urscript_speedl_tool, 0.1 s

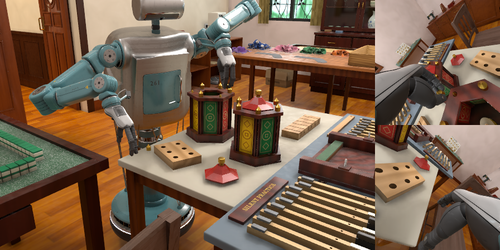R -214 475 1103, -1 100 0, 58 1 -81, 96, tips 15 -12 123, 21 106 124, 4 106 125. L 142 313 1304, 1 100 0, -34 0 94, 9, tips 16 -34 124, 24 -56 125, 6 -60 125. Base. Camera 544, 0 34 94, 100 1 0

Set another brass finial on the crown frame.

speedl(in_tool([0.000, 0.000, 0.000, 0.00, 0.00, 0.00]), a=5) # right
rq_move(0) # right
set_thumb([0.000, 0.000, 0.000]) # right
set_index([0.000, 0.000, 0.000]) # right
set_middle([0.000, 0.000, 0.000]) # right
speedl(in_tool([0.047, 0.005, 0.026, -0.01, 0.02, -0.03]), a=5) # left
rq_move(255) # left
set_thumb([0.000, 0.000, 0.000]) # left
set_index([0.000, 0.000, 0.000]) # left
set_middle([0.000, 0.000, 0.000]) # left
set_base([0.000, 0.000, 0.00])
